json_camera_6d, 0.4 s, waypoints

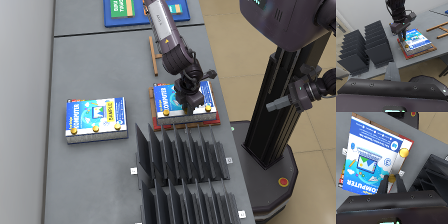R 69 -8 1446, -1 58 82, 56 68 -47, 21. L 331 -16 1319, -86 36 36, 12 -55 83, 0. Base. Camera 1252, 0 -58 -82
{"right": {"position": [0.069, -0.008, 1.446], "rotation": [0.826, -0.459, 0.329, 0.564, 0.677, -0.472], "gripper": 0.021}, "left": {"position": [0.331, -0.016, 1.319], "rotation": [-0.496, -0.753, -0.431, 0.116, -0.550, 0.827], "gripper": 0.000}, "base": [0.000, 0.000, 0.000]}

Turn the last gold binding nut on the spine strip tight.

{"right": {"position": [0.070, -0.009, 1.445], "rotation": [0.827, -0.458, 0.327, 0.562, 0.676, -0.476], "gripper": 0.000}, "left": {"position": [0.331, -0.016, 1.318], "rotation": [-0.496, -0.753, -0.433, 0.116, -0.551, 0.826], "gripper": 0.000}, "base": [0.000, 0.000, 0.000]}
